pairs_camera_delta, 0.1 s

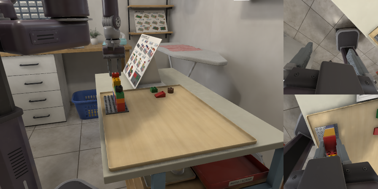R -125 -100 889, 2 93 37, 97 -10 21, 31. L -411 -362 1070, 2 93 36, 68 26 -69, 94. Base. Camera 362, -2 -93 -37

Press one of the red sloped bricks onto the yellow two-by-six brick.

R: position x=+0 y=+7 z=+3 rotation rx=-0.3 ry=+0.1 rz=+0.1 grip=-12 | L: position x=+0 y=+0 z=+1 rotation rx=-0.1 ry=+0.0 rz=+0.1 | base forward=+0 left=+0 turn_left=+0.0
